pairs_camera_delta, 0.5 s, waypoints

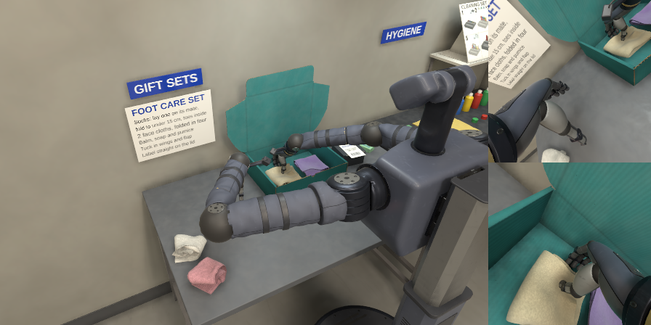R 167 26 1635, 4 82 57, -44 -50 75, 37, tips 15 19 124, 21 71 125, 4 71 125, -12 71 122, -27 73 109. L -27 101 1315, 3 81 58, 28 55 -79, 96, tips 15 13 123, 21 -106 124, 4 -106 125, -13 -107 121, -27 -101 104. Base. Camera 1809, -3 -81 -58

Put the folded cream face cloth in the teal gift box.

R: position x=-3 y=-4 z=+4 rotation rx=+4.4 ry=-1.4 rz=+1.7 grip=+8 thumb thumb_x=+1 thumb_y=-4 thumb_z=+0 index index_x=+0 index_y=+2 index_z=+0 middle middle_x=+0 middle_y=+3 middle_z=+0 ring ring_x=+0 ring_y=+3 ring_z=+0 little little_x=+0 little_y=+4 little_z=+0 | L: position x=+0 y=+0 z=+0 thumb thumb_x=+0 thumb_y=+0 thumb_z=+0 index index_x=+0 index_y=+0 index_z=+0 middle middle_x=+0 middle_y=-1 middle_z=-1 ring ring_x=+0 ring_y=+0 ring_z=+0 little little_x=-1 little_y=-3 little_z=-2 | base forward=+0 left=+0 turn_left=+0.0
